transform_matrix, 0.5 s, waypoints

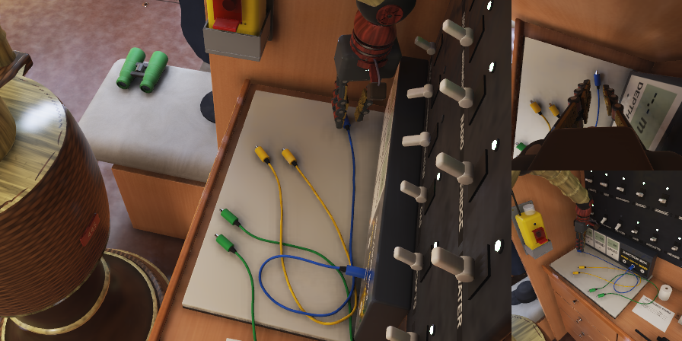R 608 306 950, -6 12 -99, 93 38 -1, 26. Camera 638 -365 1648, -18 57 -80, 95 30 0
matrix: -0.375 0.925 -0.060 0.608 0.917 0.380 0.125 0.306 0.138 -0.009 -0.990 0.950; gripper: 0.026

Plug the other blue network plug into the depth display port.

matrix: -0.381 0.922 -0.061 0.606 0.913 0.386 0.130 0.311 0.144 -0.006 -0.990 0.944
